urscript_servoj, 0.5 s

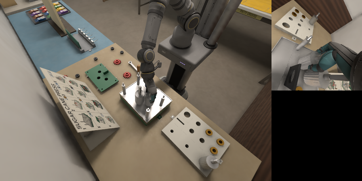R joints 25 39 37 104 18 23 -76, 510 133 143, 2 -3 -100, 48 87 -2, 45, tips 12 12 105, 17 71 108, 3 68 105. Torso joints 576. Base. Camera 805 325 718, -38 -40 -83, -72 70 -1
servoj([0.4423, 0.6878, 0.6538, 1.8162, 0.3186, 0.4019, -1.3308])
rq_move(113)
set_thumb([0.012, 0.012, 0.105])
set_index([0.017, 0.071, 0.108])
set_middle([0.003, 0.068, 0.105])
set_torso([0.576])
set_base([0.000, 0.000, 0.0000])

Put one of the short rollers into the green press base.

servoj([0.4428, 0.6795, 0.6544, 1.8148, 0.3193, 0.4105, -1.3259])
rq_move(96)
set_thumb([0.012, 0.008, 0.105])
set_index([0.017, 0.073, 0.108])
set_middle([0.003, 0.071, 0.106])
set_base([0.000, 0.000, -0.0001])
